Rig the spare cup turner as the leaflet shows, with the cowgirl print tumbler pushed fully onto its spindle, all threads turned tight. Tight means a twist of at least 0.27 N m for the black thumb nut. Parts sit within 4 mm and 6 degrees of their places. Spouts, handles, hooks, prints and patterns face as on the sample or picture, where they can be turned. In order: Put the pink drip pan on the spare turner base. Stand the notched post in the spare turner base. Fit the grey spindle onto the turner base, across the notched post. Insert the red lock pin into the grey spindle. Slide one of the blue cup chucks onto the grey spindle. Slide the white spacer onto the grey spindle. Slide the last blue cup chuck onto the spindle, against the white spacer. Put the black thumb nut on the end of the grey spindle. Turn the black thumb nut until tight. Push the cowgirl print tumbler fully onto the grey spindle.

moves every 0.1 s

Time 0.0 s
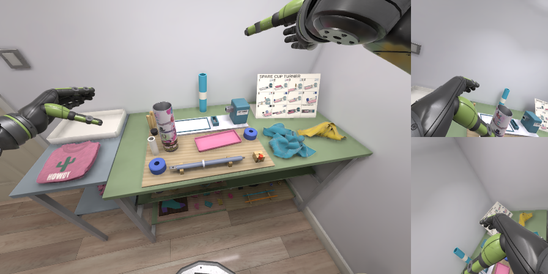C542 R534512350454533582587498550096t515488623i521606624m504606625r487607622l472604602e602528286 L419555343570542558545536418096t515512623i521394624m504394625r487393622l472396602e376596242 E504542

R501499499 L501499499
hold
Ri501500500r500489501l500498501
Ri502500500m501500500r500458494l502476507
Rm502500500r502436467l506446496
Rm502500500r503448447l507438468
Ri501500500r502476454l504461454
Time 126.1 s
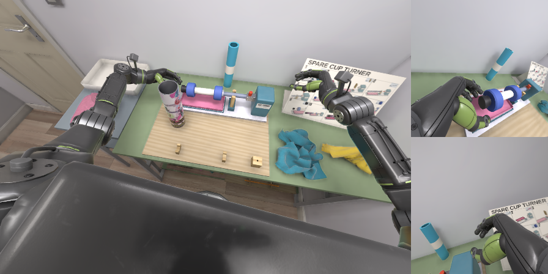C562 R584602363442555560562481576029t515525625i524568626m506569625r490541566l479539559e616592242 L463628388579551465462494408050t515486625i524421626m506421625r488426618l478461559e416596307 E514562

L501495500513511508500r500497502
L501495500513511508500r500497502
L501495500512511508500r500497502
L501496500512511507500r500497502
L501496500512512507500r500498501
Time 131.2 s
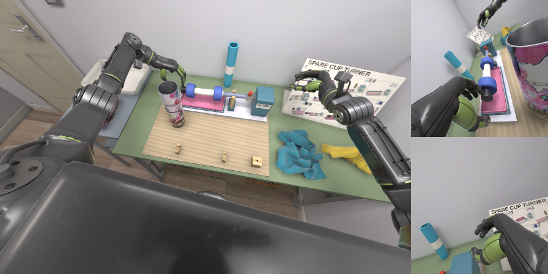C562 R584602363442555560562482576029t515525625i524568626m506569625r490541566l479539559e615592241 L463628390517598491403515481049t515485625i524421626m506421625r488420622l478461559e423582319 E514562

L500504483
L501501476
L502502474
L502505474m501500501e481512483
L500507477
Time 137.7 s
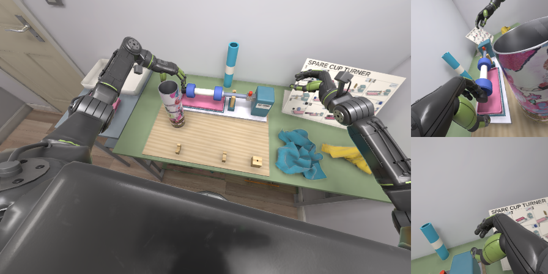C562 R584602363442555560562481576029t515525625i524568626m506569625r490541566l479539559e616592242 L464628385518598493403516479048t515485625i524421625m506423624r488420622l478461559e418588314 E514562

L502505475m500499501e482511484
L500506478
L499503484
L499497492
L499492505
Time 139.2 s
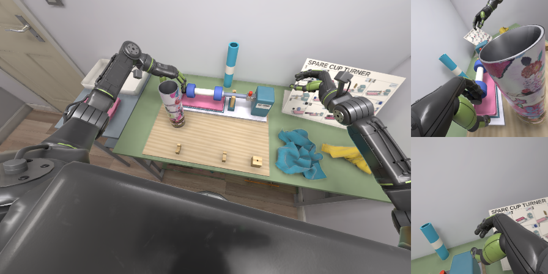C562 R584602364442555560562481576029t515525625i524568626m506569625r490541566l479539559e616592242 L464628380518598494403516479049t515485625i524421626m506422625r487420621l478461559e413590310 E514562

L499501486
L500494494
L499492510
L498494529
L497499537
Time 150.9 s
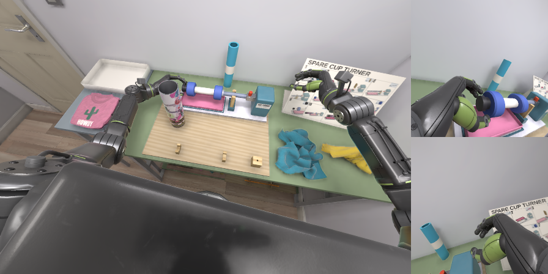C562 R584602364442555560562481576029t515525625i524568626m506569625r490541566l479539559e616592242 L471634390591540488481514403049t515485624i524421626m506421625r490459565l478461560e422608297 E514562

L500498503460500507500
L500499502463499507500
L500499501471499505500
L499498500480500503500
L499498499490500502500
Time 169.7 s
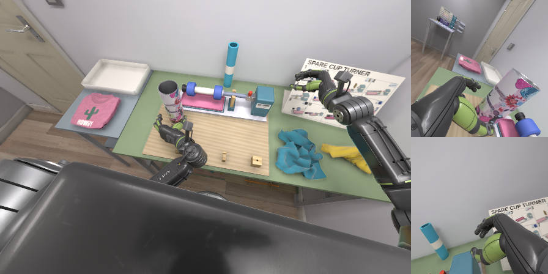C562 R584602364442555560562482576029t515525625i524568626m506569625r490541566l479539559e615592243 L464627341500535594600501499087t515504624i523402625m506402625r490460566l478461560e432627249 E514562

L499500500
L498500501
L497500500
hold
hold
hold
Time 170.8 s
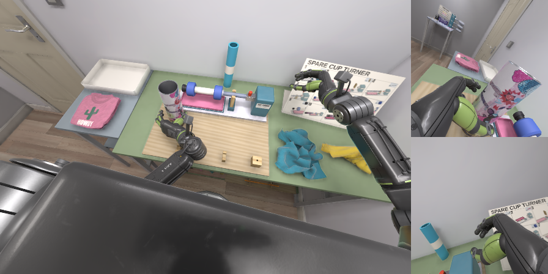C562 R584602364442555560562482576029t515525625i524568626m506569625r490541566l479539559e615592243 L463631350500535594600501499087t515504624i523402625m506402625r490460566l478461560e434627255 E514562

L499506517
L499503509
hold
hold
hold
Rt500504499i500498500m500499500 Lt500494500i500505500m500505500
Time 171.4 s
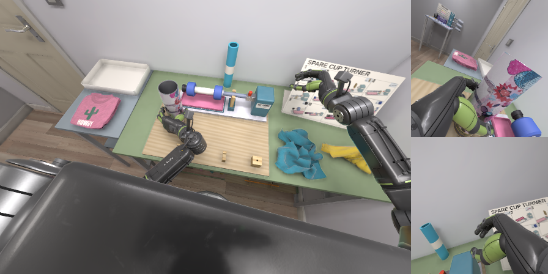C562 R584602364442555560562482576029t515525625i524568626m506569625r490541566l479539559e615592242 L464633355500535594600501499087t515504624i523402625m506402625r490460566l478461560e435627258 E514562

Rt501511498i499494499m500496499r500500498l500500499
Rt500505499i500498499m500499499r500499500l500499500 Lt500494500i500505500m500505500
Rt501510498i499495499m500495499r500500498l500500499 Lt499494500i500505500m500505500
Rt500499500i500499500m500500501r500500501l500500501 Lt499494500i500505500m500505500
Rt500505499i500496500m500497500r500500498l500501499 Lt500498500i500505500m500505500
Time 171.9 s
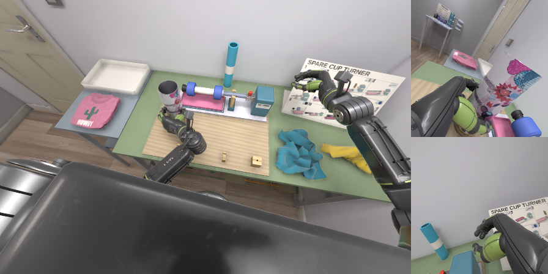C562 R584602364442555560562482576015t515534623i523563625m506565625r490540565l478539559e615592242 L463633355500535593600501499071t515496624i523410625m506410625r490460566l478461560e435627258 E514562

Rt499493502i501502501m500501501r500500501l500500501 Lt500498500i500501500m500501500
Lt501481499i500508500m500508499r500500498l501499498
Rt500494501 Lt502464496i499516500m500516498r500500497
Rl501500500 Lt503452490i499523499m499522496l501500497
L498494499t503454490r500500497l501500497
L498486499t503454488i498525497m499524495r500500497e498499505
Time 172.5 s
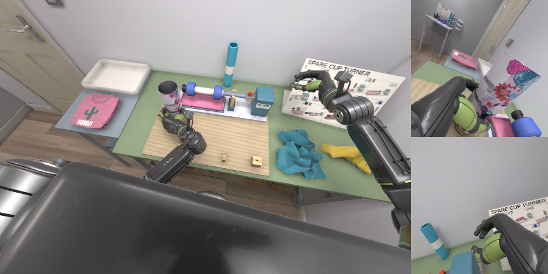C562 R584602364442555560562482576022t515528624i524565626m506566625r490540566l479539559e615592242 L463632355500536593600501499067t514493625i524411626m506410625r490460563l479461557e435627258 E514562

L493479505m500524495r500500497l501500498
L485476515t506454488r500500497l500500498
L478481520499503501500
L477490521496508504500i499524498r500500497l500500498
L480495519494512506500
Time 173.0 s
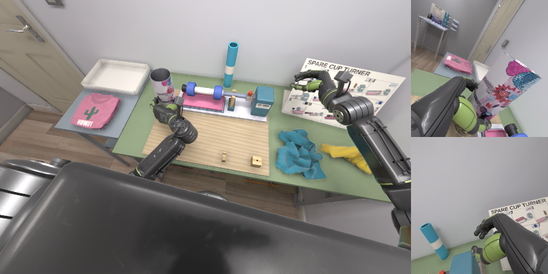C562 R584602364442555560562482576022t515528624i524565626m506566625r490540566l479539559e615592242 L456624362504539592600503494067t514493624i523412625m506411625r490460559l479461554e429625263 E514562

L483496516492514506500r500499498l500499498e465489509
L484497513492515507500e463486510
L486497513492516508500
L487497512491515508500r499499499l500499499
L488496512491515508500
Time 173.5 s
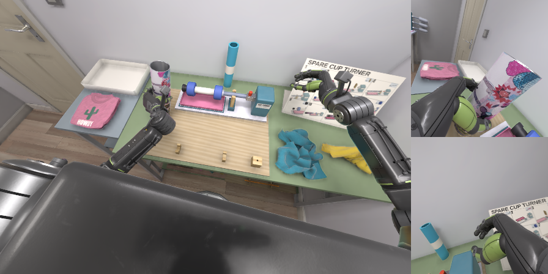C562 R584602364442555560562482576022t515528624i524565626m506566625r490540566l479539559e616592242 L449624370522554581593513465067t514493624i524412625m506411625r490459557l479459552e411617268 E514562

L488497512492515509500
L489497512492514509500t506454489r500499499l500499499
L489497512491514509500
L490497511491514510500e476474517
L491497511491513510500e478473517
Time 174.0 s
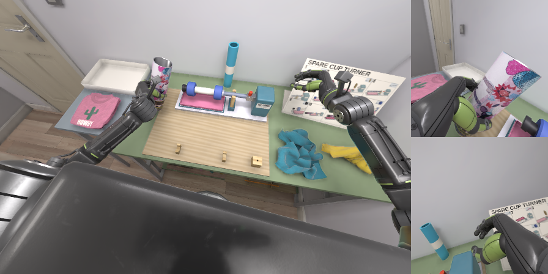C562 R584602364442555560562481576022t515528624i524565626m506566625r490540566l479539559e616592242 L444624377531571563577520439067t515494624i524412625m506411625r490458556l478458551e396606275 E514562

L492496511491513510500
L492496510490513510500
L492497510490513510500
L493497510490513510500
L494497510490512511500
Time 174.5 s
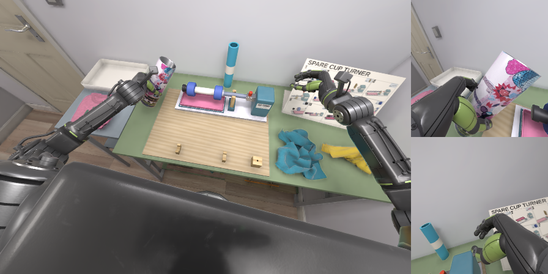C562 R584602364442555560562481576022t515528624i524565626m506566625r490540566l479539559e616592242 L440624382529585543558520421067t516494625i524412625m506411625r490458556l478458551e389593284 E514562

L495497510490512511500
L495497509489512510500
L496497509489511510500
L496497509489511511500
L497498508488511511500
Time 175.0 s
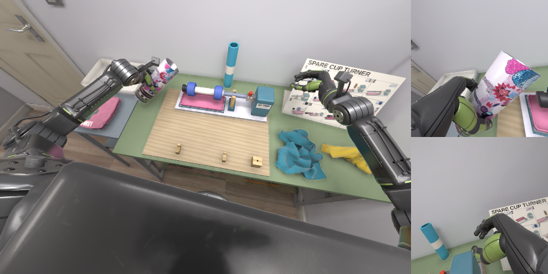C562 R584602364442555560562481576022t515528624i524565626m506566625r490540566l479539559e616592242 L437625387517597517534510406067t516494625i524412625m506411625r490458556l478458551e391586293 E514562

L497499508488511510500
R502501499498499501500 L498499508488511510500
R504503500493498503500 L498499508488511510500
R506512503489497505500 L499500508488510510500
R506528505486495507500 L499500508488510510500
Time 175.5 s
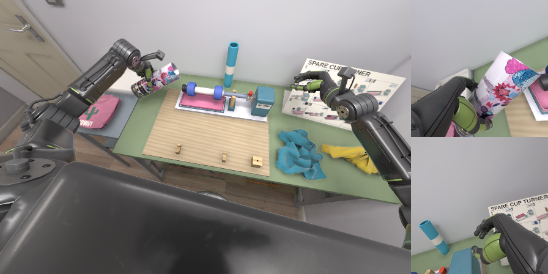C562 R585605364438558553560491579022t515528624i524565626m506566625r490540566l479539559e618588244 L434626391499600492514492401067t517494625i524412625m506411625r490458556l478458551e399583305 E514562

R506542504486495509500 L499501507487510510500
R505549502487495510500 L500502506487510510500
R502547499489495510500 L501503506487510510500t502453489m500523496r500499500
R496538498492496509500 L501504505487510509500
R490525498495497506500 L501505505487510509500
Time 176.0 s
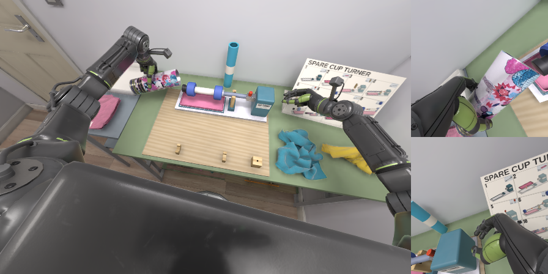C562 R586627365425556534551518584022t515528624i524565626m506566625r490540566l479539559e614590251 L433628394480594471501471404067t517494625i524411625m507411625r490457556l478458551e412579316 E514562

R485510500498499503500 L502507504487510509500
R485501501 L504509503488509508500
R486499501 L505511501489508507500
R491498500 L504508500493506505500
L502502499497503502500
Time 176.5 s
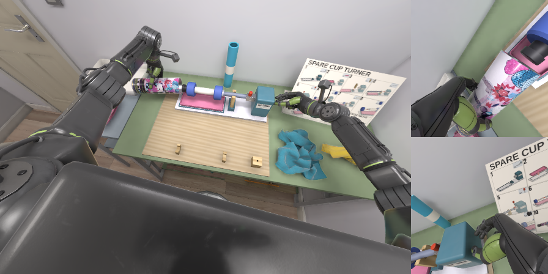C562 R579632365422554531549523584022t515528624i524565626m506566625r490540566l479539559e611592253 L434633395461581455491448415067t516493625i524411625m507411625r490457556l478458550e430574324 E514562

R499498499
hold
hold
hold
hold
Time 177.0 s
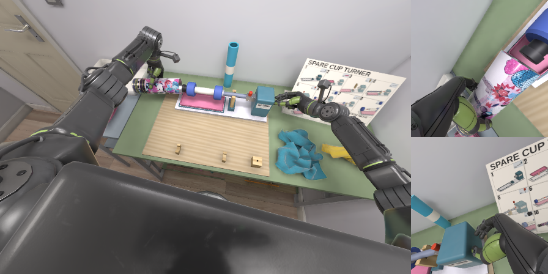C562 R578632365422554531549522584022t515529624i524565626m506566625r490540566l479539559e611592253 L434634395460580455490447416067t516493625i524411625m507411625r490457556l478458550e430574324 E514562

L501497497
Rt500499501
hold
hold
hold
Rt501499500 L507497499500502501500
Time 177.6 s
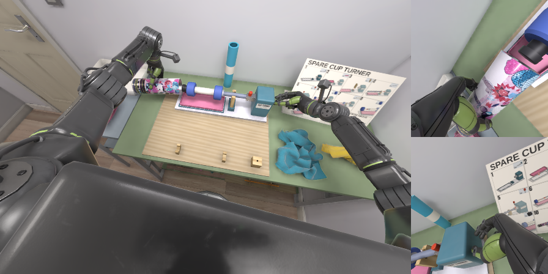C562 R578632365422554531549522584021t515529625i524565626m506566625r490540566l479539559e611592253 L435634395460580455490447416067t516493625i524411625m507411625r490457556l478458550e430575324 E514562

L513497499500503502500
Rt501498500 L516497499500504503500
L516498499500505504500
L515498499501504503500
L512498498503503501500
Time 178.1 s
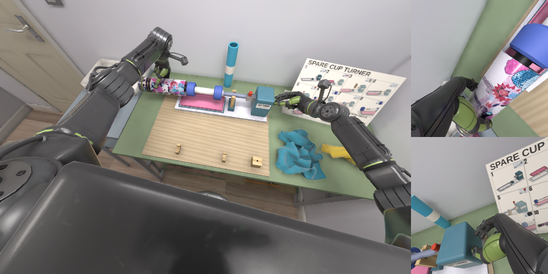C562 R578632365422554531549522584022t515528624i524565626m506566625r490540566l479539559e611592253 L442633395453578458487447416067t516493625i524411625m507411625r490457556l478458550e434575325 E514562

L509498497505502500500
L506497496507501499500
L506497496508500498500
L506497496509500498500
L508498497508500499500
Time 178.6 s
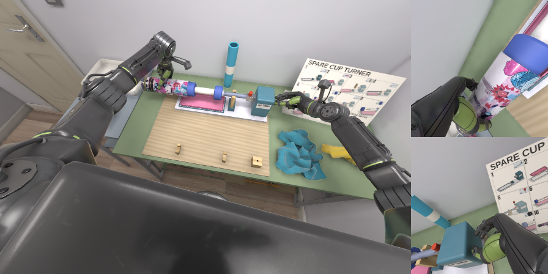C562 R579632365422554531549522584021t515529624i524565626m506566625r490540566l479539559e611592253 L446633395453583469485458410067t514493624i524411625m507411626r490457556l478458550e427579321 E514562

L510497497507501498500
hold
Lt507454489i498525498
Rt502497500
hold
L506497498
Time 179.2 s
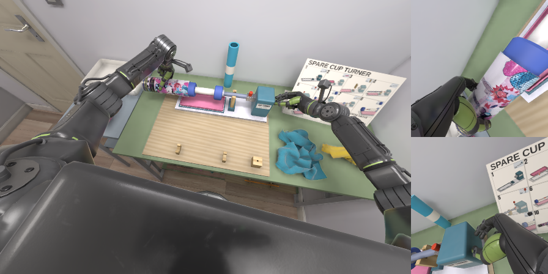C562 R579632365422554531549522584022t515528624i524565626m506566625r490540566l479539559e612592253 L447633394454585475485464408067t513493624i523411625m506410626r490457556l478458550e425581320 E514562

L509496498501500500500
L512496497501500501500e506497503
Rt502497501 L515496496501500501500
L515496496501500501500
Lt508454488i498525497
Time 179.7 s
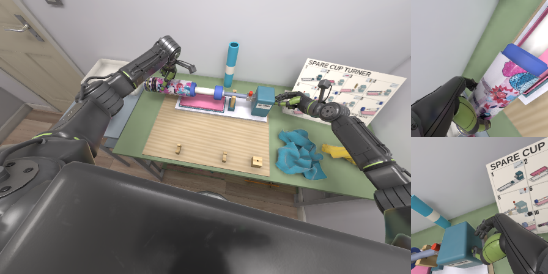C562 R579632365422554531549522584022t515528624i524565626m506566625r490540566l479539559e612592253 L450633394452584475487465407067t513493624i523411625m506410626r490457556l478458550e426580320 E514562

L509496498500501500500
Rt502497502
hold
hold
Rt503497501 L512497498t509454489m499524495
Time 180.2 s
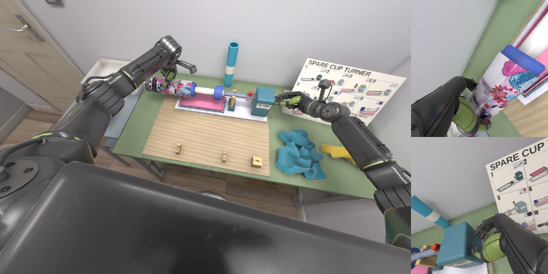C562 R579632365422554531549522584021t515529625i524565626m506566625r490540566l479539559e612592253 L450633394451584475486465407067t513493624i523411625m506410626r490457556l478458550e426580321 E514562

L517497497
Rt503496500 L522497497
L523496497500501500500
L523496496
L523497496
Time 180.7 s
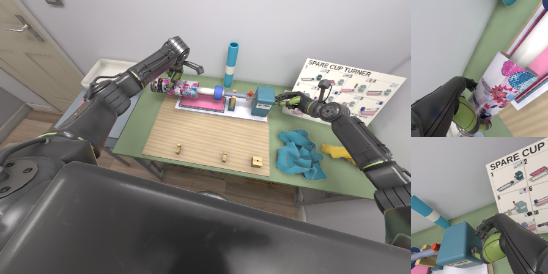C562 R579632365422554531549522584022t515528624i524565626m506566625r490540566l479539559e612592253 L458633392451584476486465408067t514493624i523412625m505411626r490457556l478458550e430581321 E514562

L522497496
L520497497500501499500
L515497498
hold
Rt502496500
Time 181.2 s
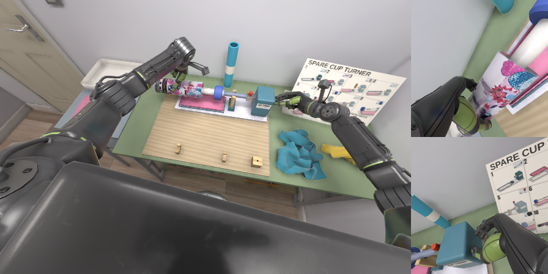C562 R579632365422554531549522584022t515528624i524565626m506566625r490540566l479539559e611592253 L462633392451584476485465408067t514493625i523412625m505411626r490457556l478458550e434581322 E514562

hold
L507497498
L512497497
Rt502497501 L518497497501501500500
L522497496501501501500
L524496496500501501500
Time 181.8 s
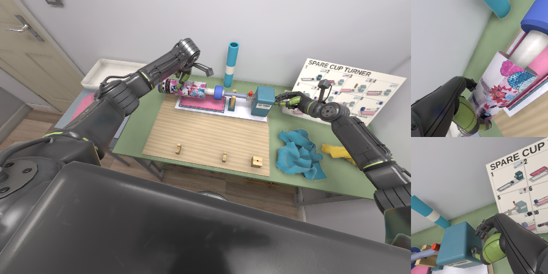C562 R579632365422554531549522584022t515528624i524565626m506566625r490540566l479539559e612592253 L467633391450583477485465408067t514493624i522412625m505411626r490457556l478458550e436581322 E514562

L525497496
Rt502497501 L524497496500501500500
L523497496
L521496496501501500500
L516497497
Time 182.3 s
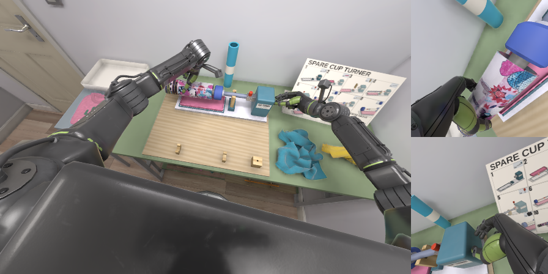C562 R579632365422554531549522584022t515528624i524565626m506566625r490540566l479539559e611592253 L475633390448583478484465408067t515493625i522412625m505411626r490457556l478458550e443581323 E514562

L510497498500501500500
hold
hold
L509497498500501499500
Rt501497501 L513498498500502499500
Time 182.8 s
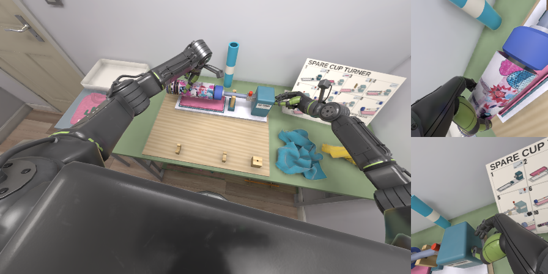C562 R579632365422554531549522584022t515528624i524565626m506566625r490540566l479539559e611592253 L477633390448583478483465408067t515494625i522412625m505411626r490457556l478458550e444581323 E514562

L516498497
L517497496
L519497495
L519498495
L518498496
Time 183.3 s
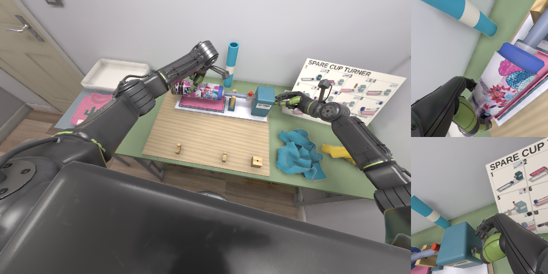C562 R579632365422554531549522584022t515528625i524565626m506566625r490540566l479539559e611592253 L483633389448583478482465408067t515494625i522412625m505411626r490457556l478458550e448581323 E514562

L516497496500500499500
L512497496
L508498497
hold
Lt506453488m501523495
L506498498
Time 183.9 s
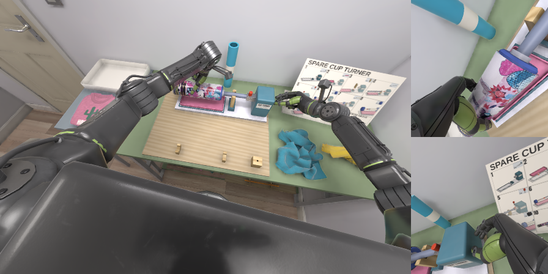C562 R579632365422554531549522584022t515528625i524565626m506566625r490540566l479539559e611592253 L485633388448583478482465408067t515494625i522412625m505411626r490457556l478458550e450581323 E514562

L510498497
L514498495500500500500
L517498494
L518498494
L517498495
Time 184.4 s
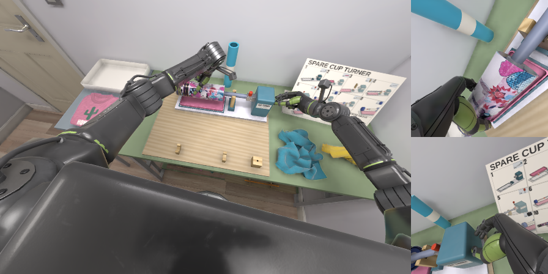C562 R579632365422554531549522584022t515528625i524565626m506566625r490540566l479539559e611592253 L488633387448583478483465408067t514493624i522412625m506411626r490457556l478458550e454581323 E514562

L517498495
L515498495
L514498495
Rt502497500
hold
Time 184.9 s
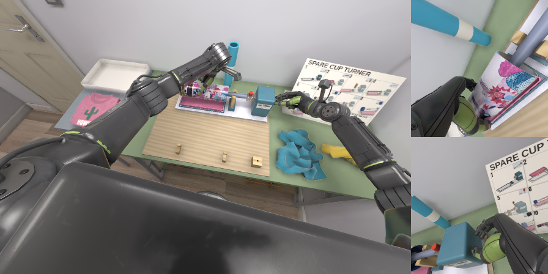C562 R579631365422554531549522584022t514528624i524565626m506566625r490540566l479539559e611592253 L493633386448582478484465408067t513493624i522412625m506411626r490457556l478458550e458580322 E514562

hold
Lt509454488
L507499497t507464494i499519499m500518497
L505498497500500499500t502487499i500506500m500506499
L503498497t500501500i500499500m500499500
L501498497500500500500t500503500i500497500m500497500
Rt503497501 L500498498t501505500i500495500m500495500
L498498498t502516498i500488500m501485499r500502504l500502504e501495502
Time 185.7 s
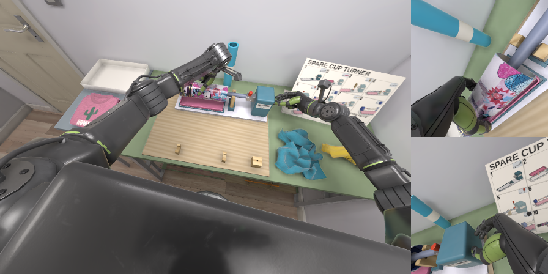C562 R578632365422554531549522584023t515528624i524565626m506566625r490540566l479539559e611592253 L493633386448583478484466408073t513496624i522409625m505408626r490457556l478458550e457581322 E514562

R499498499 L497497500t502511499i501490500r500501504l500501503
R502498498t501498501 L497487504t502506500i501495500m501495500r500502507l501502506
R506498498 L499477507t501498501i501503500m500505500l500501502
R510499497t500500501 L500471509r500500504l501502503
R512497497500500499500t499502500 L501470510m500504500r500500502l501501503
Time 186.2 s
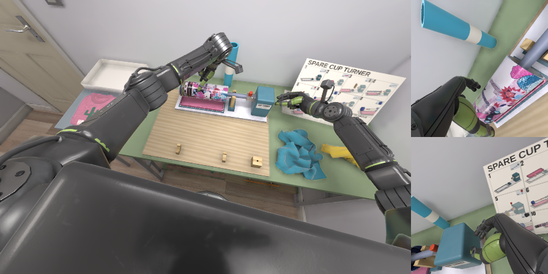C562 R580632365422554531549522584025t517525625i524565626m506566625r490540566l479539559e611592252 L493626388448583478484465408091t515507624i523401626m506400625r490459563l478460556e458575325 E514562

R513486498502501496500t498503499 L501468511t500498500r500500502
R512472499505503493500 L501466511t500499500
R505462498507504492500 L500470509r500501501l500500501
R499458498508504492500 L500476507
R496464498508503493500 L499487503r500500501
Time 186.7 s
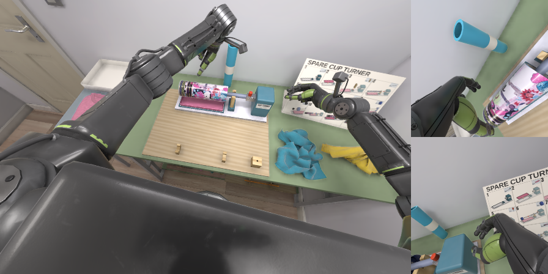C562 R586618365430559541556509583022t515528624i524565626m506566625r490540566l479539559e616586248 L494610395448583478484465408088t515505624i523402625m506402625r490460566l479461559e463565327 E514562

R496474498506502495500
R497487499503501498500 L498499499
R498495499
L499499499
hold
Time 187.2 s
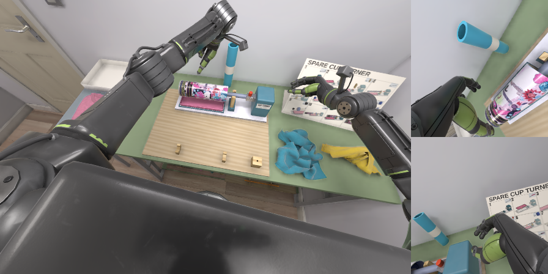C562 R586611365434560545558502582022t515528624i524565626m506566625r490540566l479539559e617586247 L494609395448583478484465408088t515505624i523402625m506402625r490460566l479461559e464564327 E514562

hold
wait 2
L497499499
R499500499
Re501497502
R498499499
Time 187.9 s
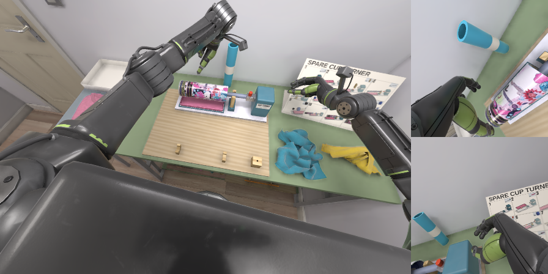C562 R586612364434560545558502582022t515528624i524565626m506566625r490540566l479539559e618585246 L494609395448583478484465408088t515505624i523402625m506402625r490460566l479461559e464564327 E514562

hold
hold
hold
hold
hold
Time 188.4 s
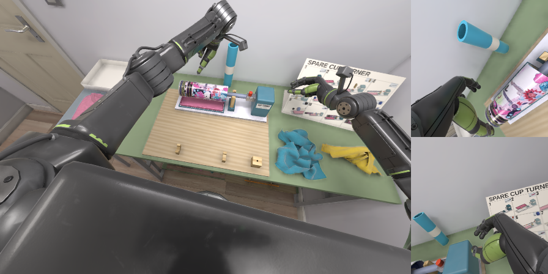C562 R586612364434560545558502582022t515528624i524565626m506566625r490540566l479539559e618585247 L494609395448583478484465408088t515505624i523402625m506402625r490460566l479461559e464564327 E514562

hold
hold
hold
hold
hold
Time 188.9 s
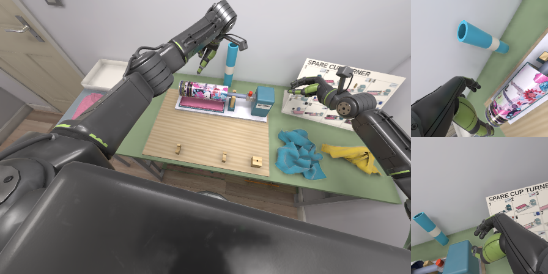C562 R586612364434560545558502582022t515528624i524565626m506566625r490540566l479539559e618585247 L494609395448583478484465408088t515505624i523402625m506402625r490460566l479461559e464564327 E514562

done
